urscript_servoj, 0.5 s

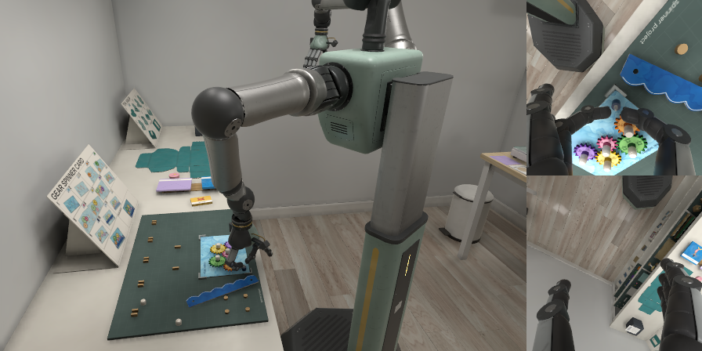R joints -33 147 29 78 -81 48 24, 557 -404 487, 0 0 -100, 0 100 0, 126, tips 0 -75 145, 23 74 147, 0 74 147, -23 74 147. L joints 55 102 -120 131 -29 -27 11, 148 416 30, 1 -5 -100, -3 100 -5, 12, tips 0 18 129, 23 -89 140, 0 -12 131, -23 -93 137. Torso joints 830. Base. Camera -521 988 744, 65 -63 -42, -69 -72 1
servoj([-0.5743, 2.5638, 0.5027, 1.3694, -1.4076, 0.8344, 0.4134]) # right
rq_move(0) # right
set_thumb([0.000, -0.075, 0.145]) # right
set_index([0.023, 0.074, 0.147]) # right
set_middle([0.000, 0.074, 0.147]) # right
set_ring([-0.023, 0.074, 0.147]) # right
servoj([0.9637, 1.7750, -2.0862, 2.2821, -0.5089, -0.4659, 0.1948]) # left
rq_move(231) # left
set_thumb([0.000, 0.018, 0.129]) # left
set_index([0.023, -0.089, 0.140]) # left
set_middle([0.000, -0.012, 0.131]) # left
set_ring([-0.023, -0.093, 0.137]) # left
set_torso([0.830])
set_base([0.000, 0.000, 0.0000])

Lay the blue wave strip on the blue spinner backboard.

servoj([0.9337, 1.8252, -2.0198, 2.2865, -0.5612, -0.4238, -0.1650]) # left
rq_move(167) # left
set_thumb([0.000, 0.032, 0.130]) # left
set_index([0.023, -0.101, 0.130]) # left
set_middle([0.000, -0.029, 0.131]) # left
set_ring([-0.023, -0.103, 0.129]) # left
set_base([0.000, 0.000, -0.0003])
